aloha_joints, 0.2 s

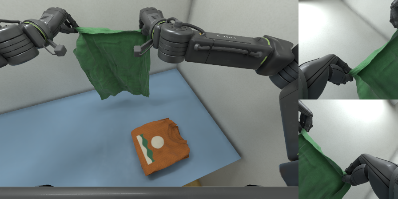R joints 90 31 -85 116 14 -67 81, 579 22 1272, 66 24 -71, 67 24 70, 0, tips 12 32 105, 18 43 106, 4 42 106, -10 38 102, -23 40 92. L joints 102 75 -97 123 21 -37 75, 580 249 1272, 69 -15 -71, -69 16 -71, 0, tips 10 -35 105, 21 -38 104, 2 -43 106, -11 -38 103, -23 -39 92. Torso joints 839. Base. Head 0 54. Camera 127 1 1498, 58 0 -82, 0 -100 0
[1.776, 1.310, -1.690, 2.151, 0.374, -0.643, 1.312, 0.00, 0.010, -0.035, 0.105, 0.021, -0.038, 0.104, 0.002, -0.043, 0.106, -0.011, -0.038, 0.103, -0.023, -0.039, 0.092, 1.578, 0.539, -1.475, 2.032, 0.241, -1.171, 1.416, 0.00, 0.012, 0.032, 0.105, 0.018, 0.043, 0.106, 0.004, 0.042, 0.106, -0.010, 0.038, 0.102, -0.023, 0.040, 0.092, 0.839, 0.000, 0.000, 0.000, 0.000, 0.951]

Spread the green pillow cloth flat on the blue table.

[1.777, 1.312, -1.690, 2.151, 0.374, -0.642, 1.312, 0.00, 0.014, -0.053, 0.098, 0.016, -0.031, 0.100, 0.004, -0.037, 0.103, -0.011, -0.038, 0.103, -0.023, -0.039, 0.092, 1.578, 0.539, -1.475, 2.033, 0.241, -1.171, 1.416, 0.00, 0.014, 0.048, 0.099, 0.016, 0.034, 0.103, 0.004, 0.038, 0.103, -0.010, 0.038, 0.102, -0.023, 0.040, 0.092, 0.839, 0.000, 0.000, 0.001, 0.000, 0.951]
